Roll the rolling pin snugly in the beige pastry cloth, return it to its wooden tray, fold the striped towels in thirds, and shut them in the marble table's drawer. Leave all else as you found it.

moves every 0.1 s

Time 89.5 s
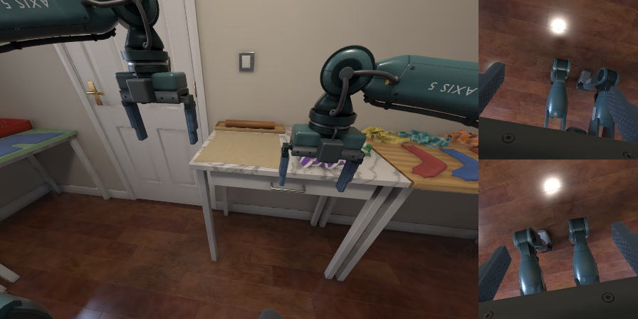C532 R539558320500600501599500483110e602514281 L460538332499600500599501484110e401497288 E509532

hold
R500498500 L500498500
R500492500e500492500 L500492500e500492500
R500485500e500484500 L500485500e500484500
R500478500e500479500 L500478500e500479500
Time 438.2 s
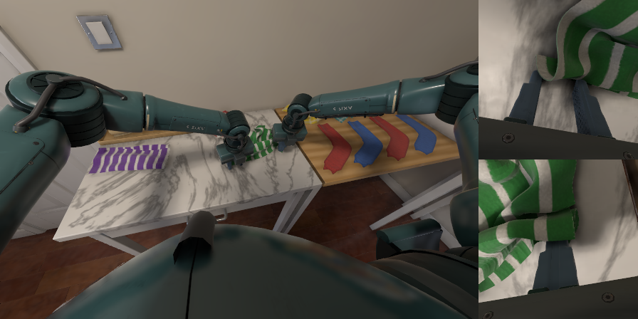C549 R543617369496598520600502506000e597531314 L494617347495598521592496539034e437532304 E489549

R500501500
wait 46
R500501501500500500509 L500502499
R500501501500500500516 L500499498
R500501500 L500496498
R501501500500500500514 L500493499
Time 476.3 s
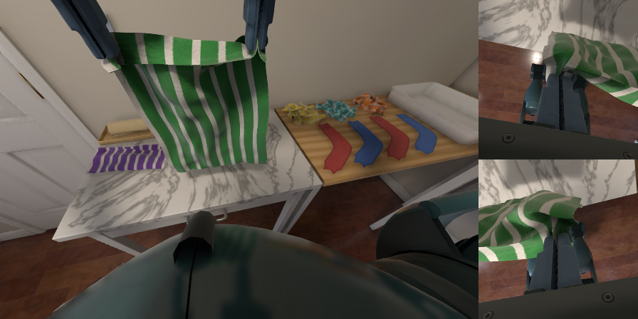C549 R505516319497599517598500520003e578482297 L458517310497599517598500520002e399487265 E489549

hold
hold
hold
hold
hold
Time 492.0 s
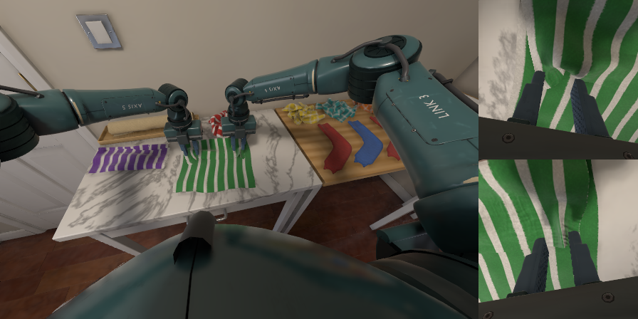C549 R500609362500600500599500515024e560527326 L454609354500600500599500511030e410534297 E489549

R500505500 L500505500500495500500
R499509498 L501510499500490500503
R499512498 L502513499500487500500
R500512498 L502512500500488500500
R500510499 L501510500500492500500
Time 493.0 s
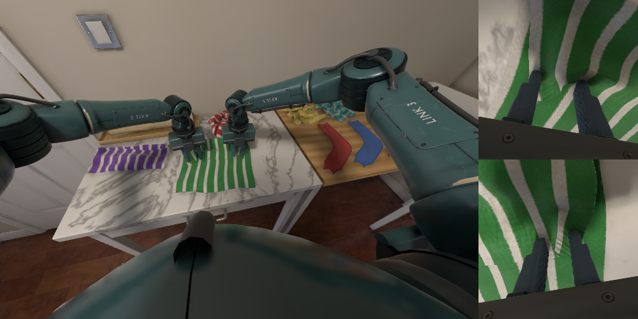C549 R499617361500600500599500515024e558532326 L455617354500600500595500530036e412538298 E489549

R500501500499500500497
hold
hold
hold
R501501500500500500506 L499502500500500500505
R502501500500500500510 L497502500500500500510
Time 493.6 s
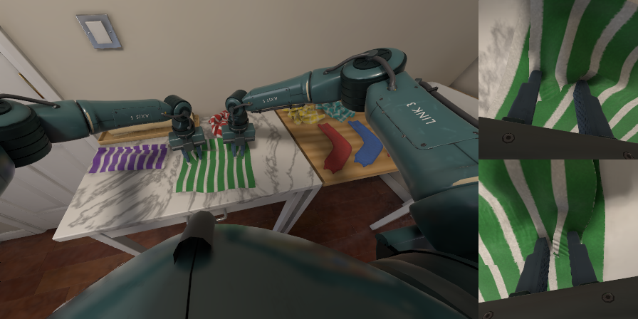C549 R499617361500600500599500515022e558532326 L455617354500600500595500530037e412538298 E489549

R503501501 L496502500
R503501501500500500505 L496502499499500500505
R503501501 L496502499
R503501501500500500505 L495502500500500500506
R503501501 L495502500
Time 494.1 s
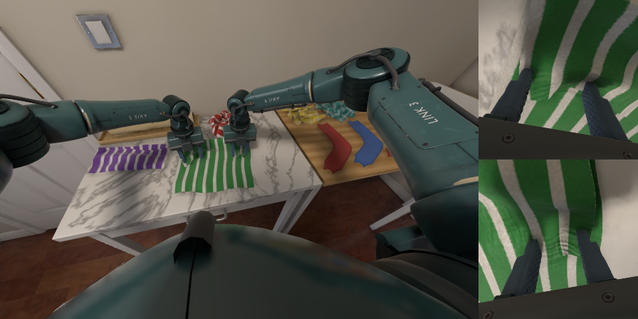C549 R501617362500600500599500515040e560532326 L454617354500600500595500530056e411538297 E489549

R503501500500500500504 L495502500500500500505
R503501500 L496502500
R503501501500500500505 L495503500500500500505
R503501501 L495503500
R503501501 L495503500
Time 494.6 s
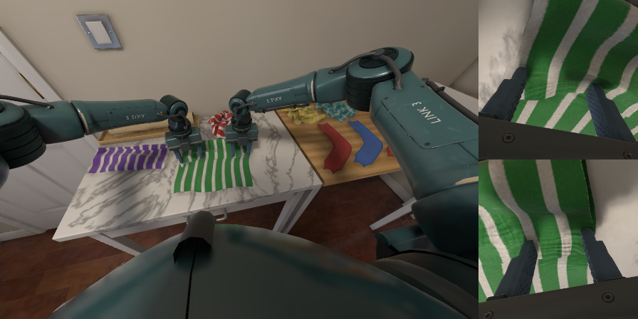C549 R502617362500600500599500515049e561531326 L452617354500600500595500530065e410538297 E489549

hold
hold
R500501500
hold
R500501499 L498503499
R501501496 L498503494
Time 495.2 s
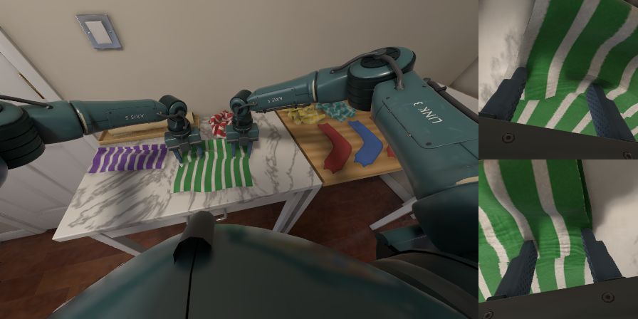C549 R503617361500600500599500515049e561531326 L452617354500600500595500530065e410538297 E489549

R501501493500499500500 L499502489499499500500
R501501491 L499502487
R501501490499499499500 L500502487500498499500
R502501490499498499500 L500502486e492494496
R502501490 L500503486499498500500e493495496
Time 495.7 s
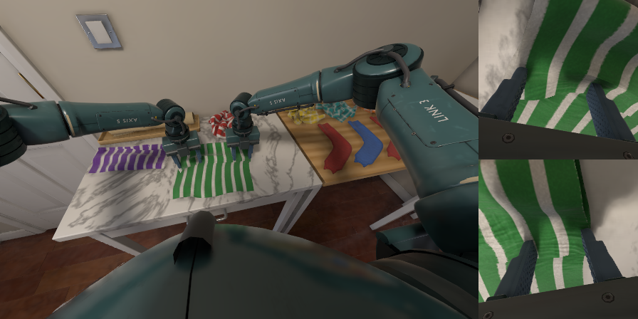C549 R503617356500600500598500518049e563530326 L452617348500600501595500532066e406536295 E489549

R501501490500499500500e501497500 L501503486e494497497
R501501490500499500500e503496499 L501502486500498500500
R500500490500498501500 L500502486
R501500490 L500502486
R501501490500499500500 L501502486499498499500
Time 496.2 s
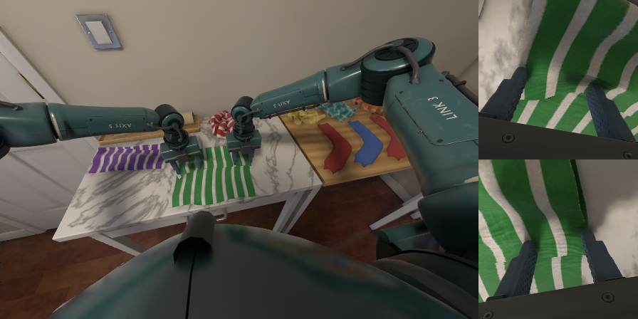C549 R503617352500600500598500520049e565528325 L452617342499600501594500534066e403534293 E489549

R501501491500499500500 L501502487
R501501491500498500500 L501502487499498500500
R501501491 L501502486
R501501490499499500500 L501502486500499500500
R501501490499499500500 L500502487500498499500
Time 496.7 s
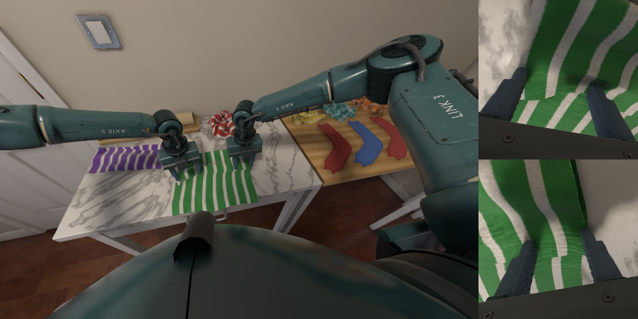C549 R504617346500600500597500522049e567527325 L453617334500600501593500537066e400533291 E489549

L500502492
R500501498 L500502496
hold
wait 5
R500501499 L500502495
R500501498 L501502492
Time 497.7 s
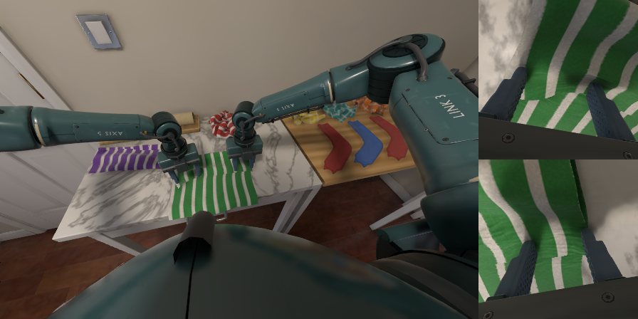C549 R504617345500600500597500523049e567527325 L454617332500600500593500538066e399533290 E489549

hold
L500502497
hold
hold
hold
R501499500 L499501499
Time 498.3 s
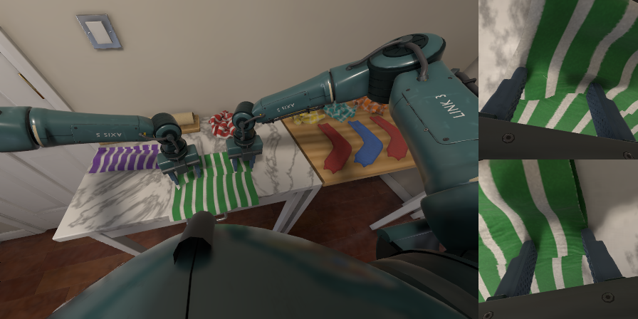C549 R504617345500600500597500523049e567527325 L454617331500600500593500538066e398533290 E489549

R501494500e499492500 L499496499e500493500
R500485501e499483500 L499487499e501484500
R499478501e499479500 L500478500e500479500
R500477500e500479500 L500477500e500479500
R500480500e500480500 L500480500e501480500
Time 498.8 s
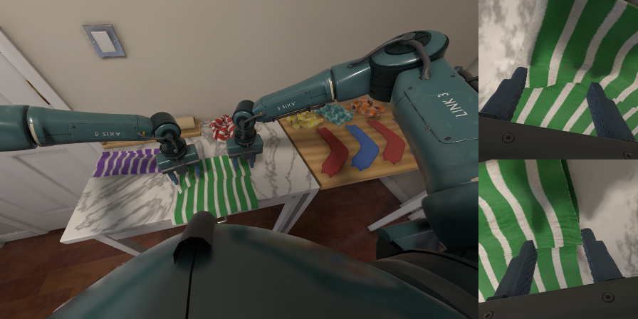C549 R504616345500600500597500523049e567526324 L454617331500600500592500538066e398532290 E489549

R500488500e499486501 L500488500e501486501
hold
hold
R500501500
hold
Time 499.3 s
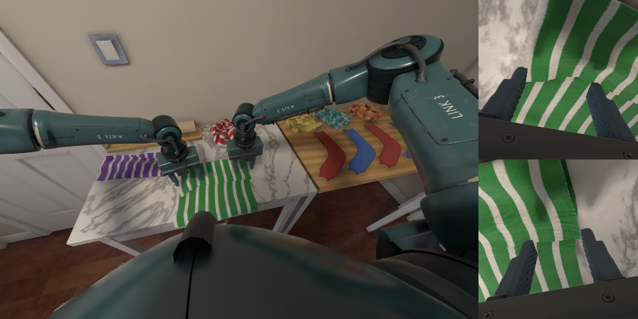C549 R504618345500600500597500523049e567527325 L454619331500600500592500538066e398533290 E489549

hold
R501499495502506501500 L499499496502495500497
R503498490504512502500 L498498492504489500496
R504498488504516503500 L497497489505487499500
R504497488504516503500 L497497489505487499500
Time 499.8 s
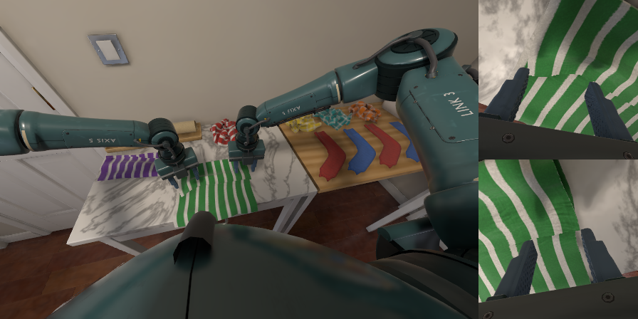C549 R505617342498600503599502512049e570525324 L453618329500600504588498547062e396532288 E489549

R504498488504516502500 L497497490505487499500
R504498489504516502500 L498497490505487500495
R503498489504516503500 L497497489505487500500
R504498488504516503500 L497498490504486499500
R504498488504516503500e506501498 L497498490504486499500
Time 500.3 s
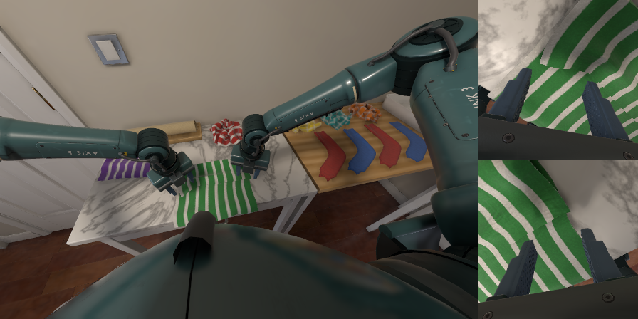C549 R507616336495599512598507483049e573522322 L452616323499599514575491566057e391531284 E489549

R504498489504516502500 L497497490505487499495
R505498489504516502500 L497497490505487500500
R504497489505516503500 L497497490505487500500e496496496
R504498488505516503500 L497498489505487499500
R504500488504516503500 L497499489505487499500
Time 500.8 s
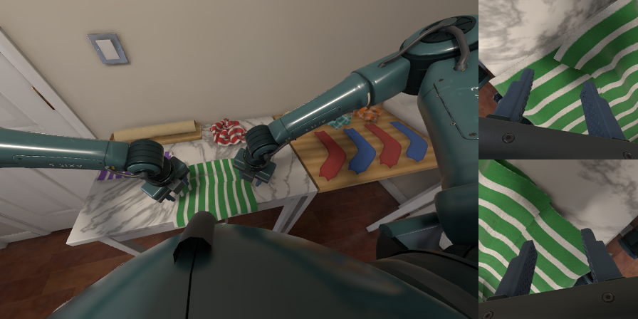C549 R509614329495597523587516454049e575521322 L450614317496597523554483582052e388529281 E489549

R502501488504515504500 L499501489506487498500
R502503488504514506500 L501503489506487496497
R501504488505514507500 L502504488507488495500
R501505487505514507500 L502504488507488496500
R501506487505514507500 L502505487507488496500
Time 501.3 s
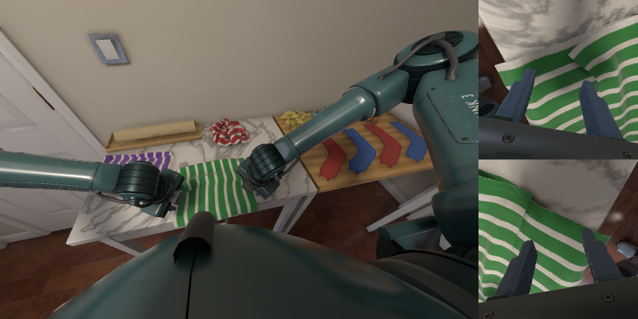C549 R510615324492594532572528436049e577526322 L450615312496594533535471589049e385534279 E489549

R501506488505514508497 L502506488507487496500
R501505488505514508500 L502506488507487496500
R501505488505514507500 L502505488507488496497
R501505488505514507500e493518503 L502505488508488495500
R501505487505514508500 L502505488508487495500e503516502
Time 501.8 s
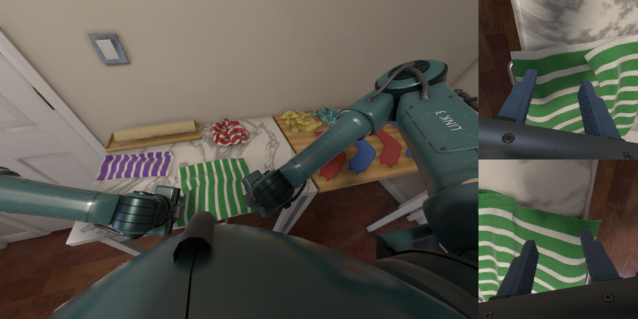C549 R510618316488589544546544423046e576536323 L452618305494589545510455589046e385543278 E489549

R501504487505514508500 L502505488507487496500e504518503
R502504488505514508500 L502504488507488496500e506520502
R501505488505514507500 L502505487507488496500
R501505489505513507500 L501505488507488496500
R501503493503508504500 L501503493504493497500
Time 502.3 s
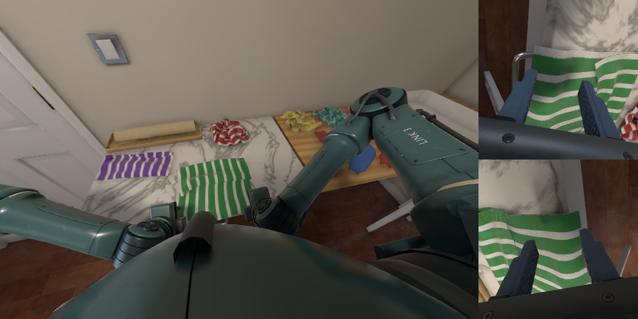C549 R511621310489583555519556420046e571548324 L453621298489583555486444581046e388554279 E489549

R501501497
R500500500500500500500
hold
R500500501500500500512 L500500500500499500513
R500500504503500500500 L499501502501499500500
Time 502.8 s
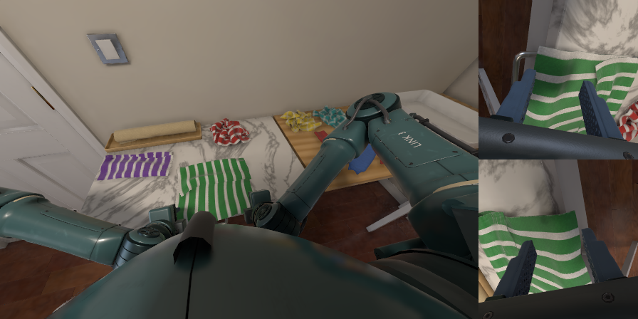C549 R511621309489582556516557420055e571550324 L453621297489582556483443580053e388555279 E489549

R499501507506500501521 L498503504502500501523
R499502508507500502500 L497503505502501501500
R499502508507500502518 L497503505502500501519
R499502509507500501500e490496502 L497503506503500500500e502494504
R499502509506500501515e482489505 L498503506503500500515e508487510
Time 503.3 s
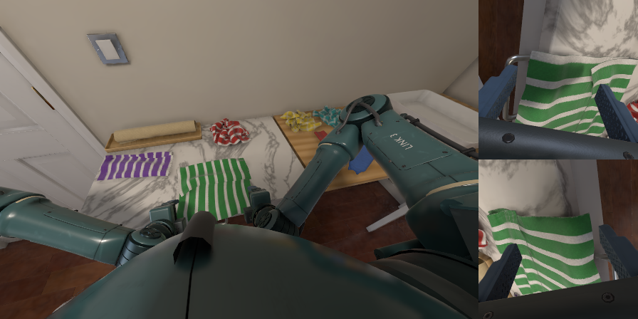C549 R510622313487575565515567427085e568551324 L451622300488580559484440578085e388554279 E489549

R499502507506500501500e476484506 L500504505502500500500e516478520
R500504504505500501511e471484505 L500506503502500501511e523473526
R501505504505500501500e469485503 L499506503503500501500e529472527
R500505504504500500500e470487502 L498506504503500501500e531474523
R499506506503500500500e479492500 L498507506502500501500e522484516
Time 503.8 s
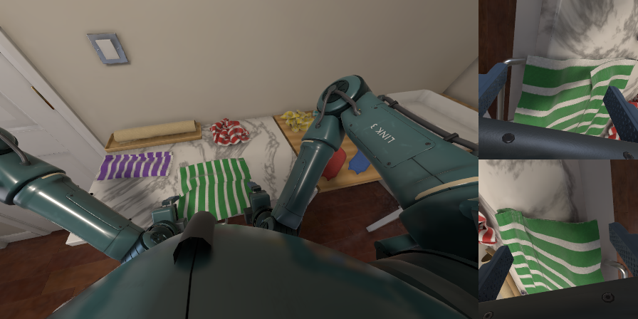C549 R510624316485568572514574434105e554543326 L451625302487576564485435575105e400542291 E489549

R499508508e488495500 L497508508e511491507
R499509509501501500500e491497500 L498509509e506495504
R499509508e491497500 L499509509e507496504
R498508508e493498499 L499509508e507498505
R497507508e496500499 L499508508e506498504
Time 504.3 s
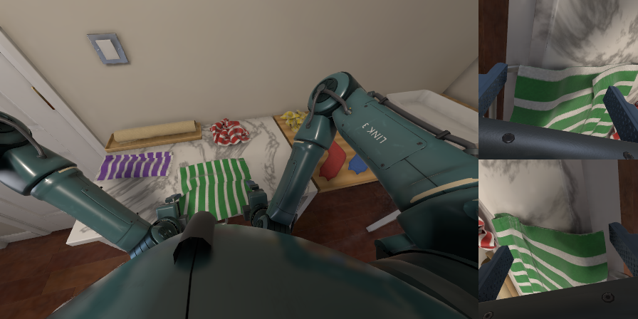C549 R509629321486566574513575435105e548541326 L450630307487575564485434574105e405539294 E489549

R498502504501500500500e497500500 L499501505e503497502
R500495501 L499494501501500500500
R501491499501500500500 L500491499
R501490499501500501500 L500491499501500500500e494500496
R501491498 L500491498502500500500e495500497
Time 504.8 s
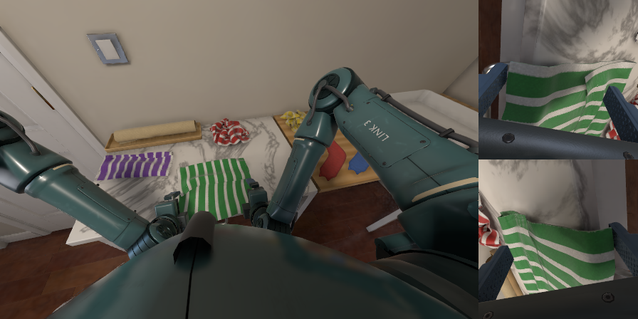C549 R509626321485565575513576436105e548540326 L450627308487575565485433573105e405537294 E489549

R500492498 L500491497502500500500e502497500
R500492499 L501491497502500501500
R501492499 L501491498502500501500
hold
L500498500501500500500
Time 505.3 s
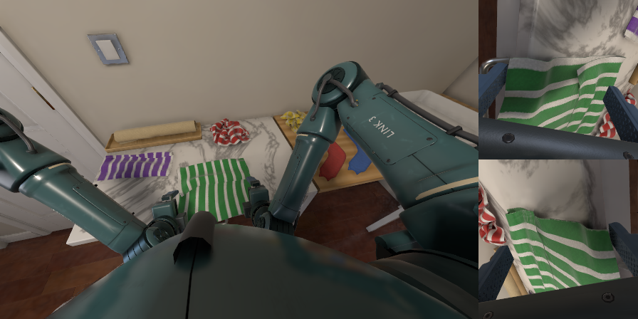C549 R509622320485565575513576436105e549537326 L450623307486572568486431571105e405536294 E489549

hold
hold
R500496499 L500497499
R500493498 L500493498
R500492497 L500491498
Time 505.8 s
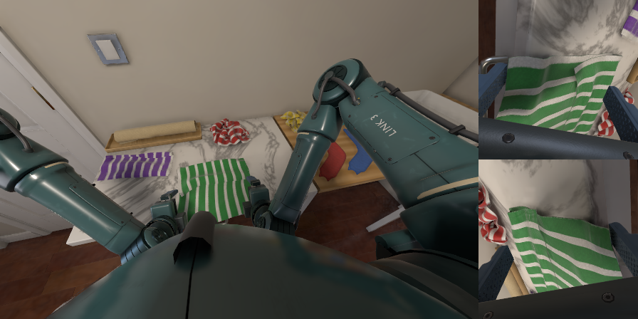C549 R509621320485565575513576436105e549536326 L450622306486572568486431571105e405535294 E489549

R501492498501500500497 L500492498500500500497
R501493499 L500494499e503494500
R500494500 L500495500500500500497
R500495500 L500495500
R500496501500500500494 L500495500500500500494
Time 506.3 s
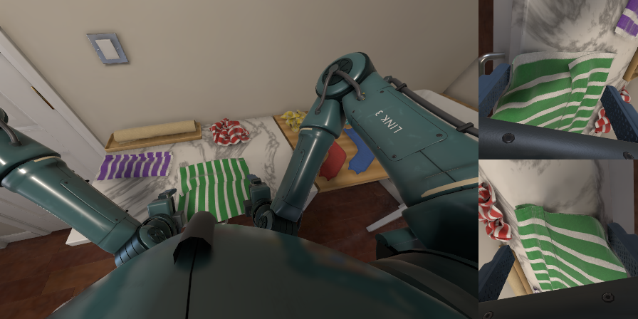C549 R509617319485564575513577437102e549534326 L450618306486572568486431571100e405531294 E489549

R499499502 L500499501
R499503503500500500494 L500502502500500500494
R499505503 L499504503
R500505503500500500494 L499505503500500500494
R499504503 L500505503
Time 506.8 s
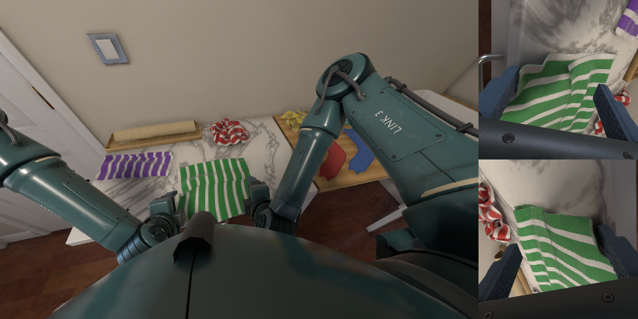C549 R509619321485564575513577437084e550534326 L450619307486572568486431571082e405532294 E489549

R499504503500500500494 L500504502500500500494
L500502501
R500501500500500500494 L499501500500500500494
hold
L500500500
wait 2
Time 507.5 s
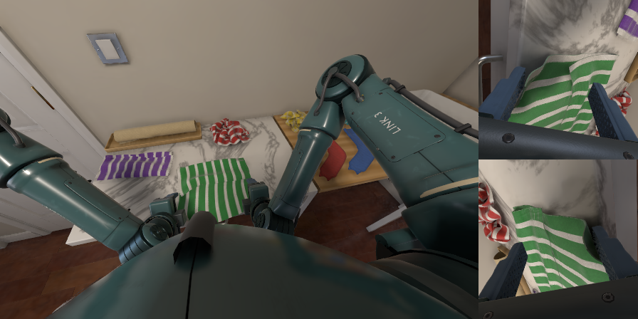C549 R509619321485564575513577437072e550535326 L450620308486572568486431571070e405532294 E489549

hold
R501502499498500499495 L500501499499500500495
R501503498 L501503498498500500500e496505498
R501504498497500499500 L501504497498500500495e493508497
R500504497497500500495 L500504497498500499500e496506497
R500503497497500500500 L500503497498500499495e496504497
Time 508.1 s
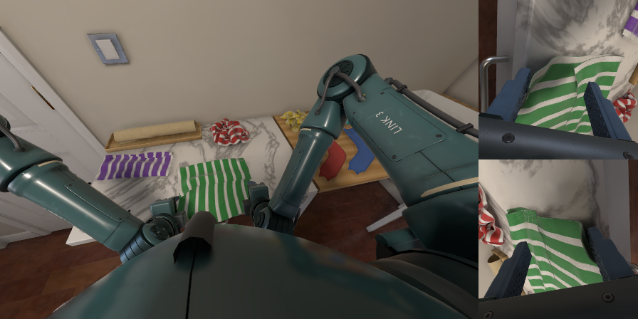C549 R509621320486567573514574434062e551535326 L450622307487574566486433572060e403535293 E489549

R500504497498500500495 L501503497e495507497
R500504497498500499500 L501503496498500500495
R501504497497500499495 L501503497498500500500
R501504497497500500500 L501504497498500499495
R501503498497500500495 L501504497498500499500e494505497
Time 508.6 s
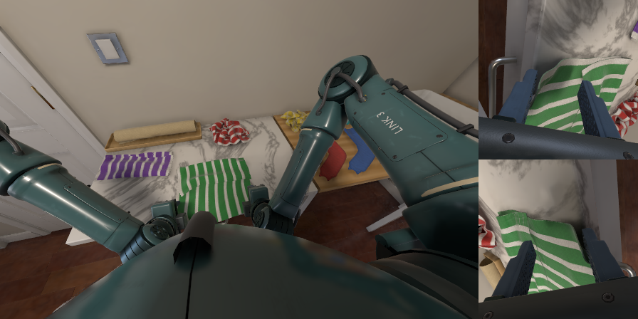C549 R509623319486571569514571431052e551535326 L450623305487576563485435575045e401536292 E489549

R500504497497500499500 L500504497498500500495e493507496
R500503497497500499495 L500503497498500500500
R501504497 L501503497498500500495
R501504497498500500495 L501503497498500499500e495506496
R501504497497500500500e500498500 L501503497498500499495
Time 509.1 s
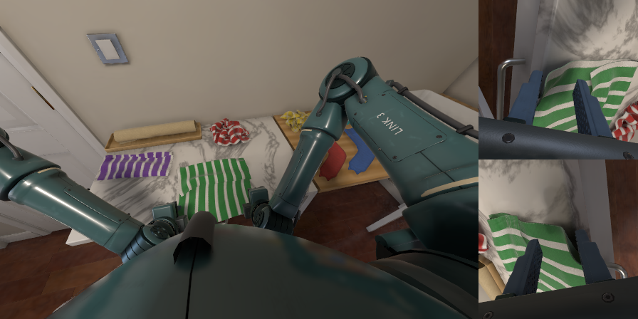C549 R510625317487574566515567427037e552536326 L451625303488579560485438577035e399539291 E489549

R500502498497500499495 L500503497
R501502498498500499500 L501502497499500500495
R500502497498500500495 L501502498
L500501499499500500495
R500500499499500500495
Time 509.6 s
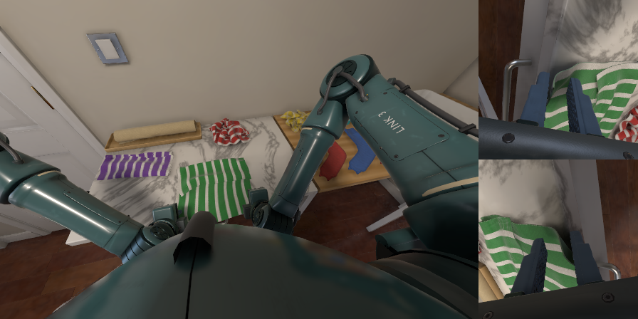C549 R510626316487577563515564425027e552535326 L451626302488580559484440578020e399541290 E489549

L500500500500500500495
R500500500500500500495
L500500500500500500496
R500500500500500500495
L500500500500500500497
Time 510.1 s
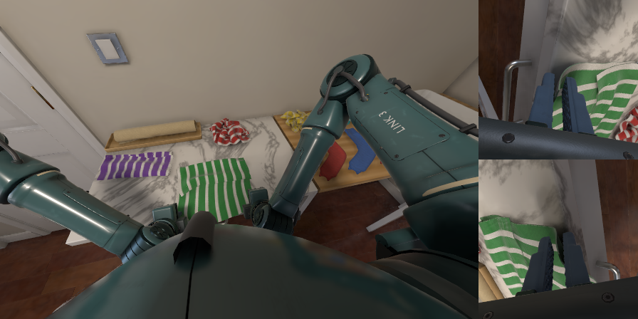C549 R510626316487577563515564425012e552535326 L451626302488580559484440579011e399540290 E489549

R500500501500500500497
L500500500500500500497
R500500500500500500497
hold
hold
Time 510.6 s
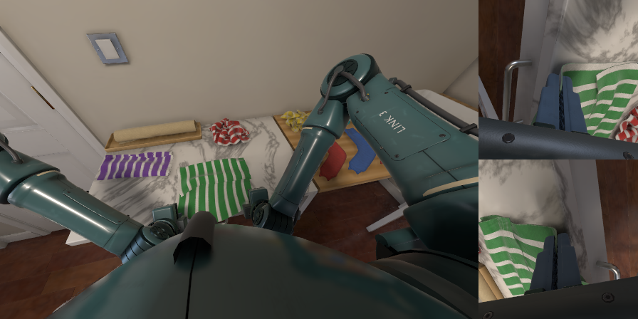C549 R510626316487577563515564425002e552534326 L451626302488580559484440579002e399540290 E489549

hold
R500499501500500499497 L500499501500500500505
R500493503496500499500e514492500 L499492504497500499500e490495494
R498485506493500499500e528486499 L498484507495500499500e482489487
R497481508491500499505e533482497 L498480509493500499500e479488484
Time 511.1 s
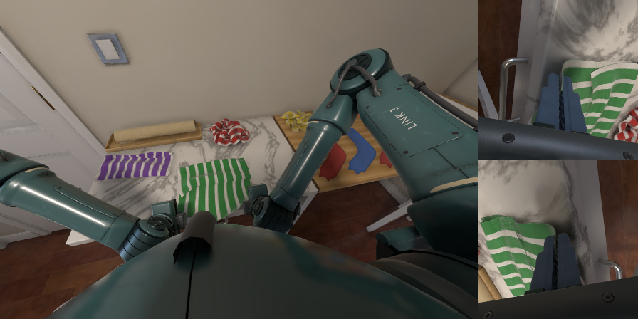C549 R510623318489580559516560421002e558532326 L450623303488582556484443581002e395538288 E489549

R497481509491500498500e532484496 L498481510493500499500e480488485
R497481509491499498500e531487495 L498481511493500498500
R497482510491499498500e526489494 L498483512494501498500
R497485512491500498500e518489494 L498485513493501499500
R497488515492500499500e511486494 L497488515492500499500
